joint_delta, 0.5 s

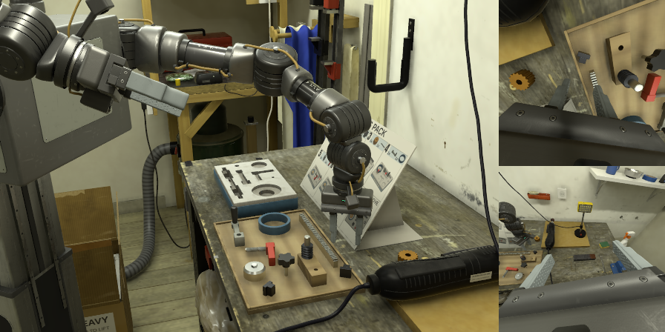R joints 114 60 -74 142 -71 -20 -52, 514 -238 535, 82 37 -43, 53 -78 34, 110. L joints 83 17 -110 52 -68 8 -135, 637 250 88, 0 0 -100, -99 -11 0, 44. Torso joints 928. Camera 880 -831 722, -38 85 -38, 92 39 -4

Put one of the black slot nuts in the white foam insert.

R502498500501498500503500 L475410465382519541460500
